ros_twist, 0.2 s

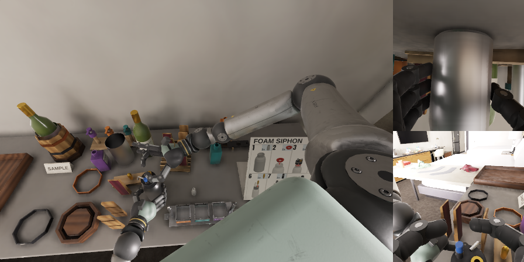R 441 -15 249, 3 99 -17, 100 -2 3, 25, tips 0 -22 129, 23 103 129, 0 20 130, -23 100 132. L 448 -18 66, 73 -56 -40, 61 79 1, 67, tips 0 45 145, 23 -38 146, 0 -39 146, -23 -37 146. Base. Head -30 50. Camera 120 -40 779, 56 -32 -77, -50 -87 0

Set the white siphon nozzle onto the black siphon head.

right_twist: {linear: {x: 0.002, y: -0.003, z: 0.005}, angular: {x: 0.00, y: 0.00, z: 0.00}}
right_gripper: {position: 0.025}
right_thumb: {thumb_x: 0.000, thumb_y: 0.000, thumb_z: 0.000}
right_index: {index_x: 0.000, index_y: 0.000, index_z: 0.000}
right_middle: {middle_x: 0.000, middle_y: 0.000, middle_z: 0.000}
right_ring: {ring_x: 0.000, ring_y: 0.001, ring_z: -0.006}
left_twist: {linear: {x: 0.000, y: 0.000, z: 0.000}, angular: {x: 0.00, y: 0.00, z: 0.00}}
left_gripper: {position: 0.052}
left_thumb: {thumb_x: 0.000, thumb_y: 0.000, thumb_z: 0.000}
left_index: {index_x: 0.000, index_y: 0.000, index_z: 0.000}
left_middle: {middle_x: 0.000, middle_y: 0.000, middle_z: 0.000}
left_ring: {ring_x: 0.000, ring_y: 0.000, ring_z: 0.000}
cmd_vel: {linear: {x: 0.000, y: 0.000}, angular: {z: 0.00}}
head: {pan: 0.00, tilt: 0.00}
